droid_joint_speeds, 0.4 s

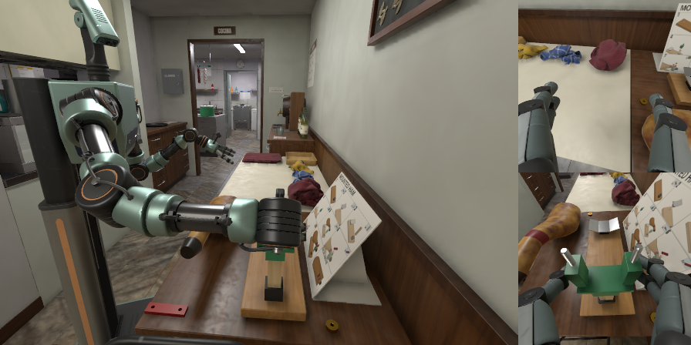R joints 24 58 54 107 -98 -2, 503 -511 233, 31 76 -57, 93 -38 0, 87, tips 0 -54 146, 12 51 147, -12 51 147. L joints -3 12 132 17 -69 83, 546 220 250, 84 -18 -51, -25 -96 -7, 126, tips 0 75 145, 12 -74 147, -12 -74 147. Torso joints 725. Base. Camera 290 -1002 556, 30 91 -30, 95 -31 1

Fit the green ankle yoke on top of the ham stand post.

[0.00, -0.03, -0.04, -0.03, 0.01, -0.05, 0.41, 0.000, -0.081, 0.011, 0.000, 0.064, 0.007, 0.000, 0.066, 0.007, 0.00, 0.00, 0.00, 0.00, 0.00, 0.00, 0.00, 0.000, 0.000, 0.000, 0.000, 0.000, 0.000, 0.000, 0.000, 0.000, 0.000, 0.000, 0.000, 0.000]
